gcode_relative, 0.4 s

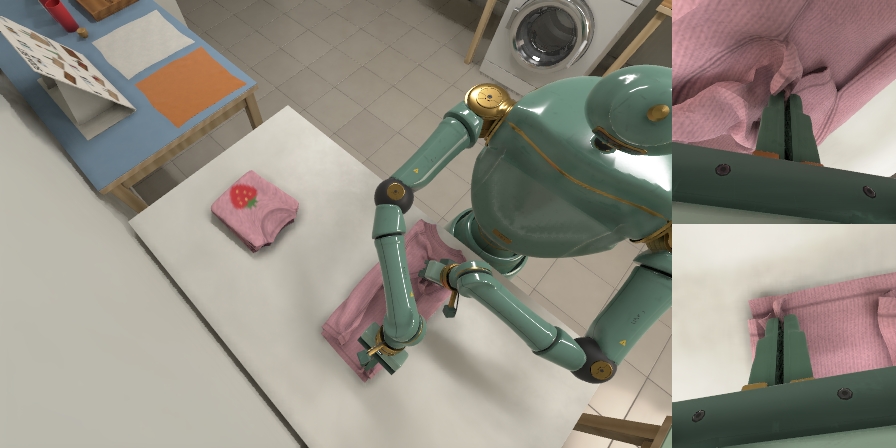R 698 -49 30, 50 0 -87, 0 -100 0, 3. L 408 -92 33, 0 -44 -90, 42 -82 40, 3. Base. Camera 756 -76 948, -28 -31 -91, -70 71 -2

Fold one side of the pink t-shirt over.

T1 G91 G1 X0.4 Y-3.9 Z0.1 A0.0 B0.0 C0.0 S0.0
T2 G91 G1 X0.0 Y0.0 Z0.0 A0.0 B0.0 C0.0 S0.0
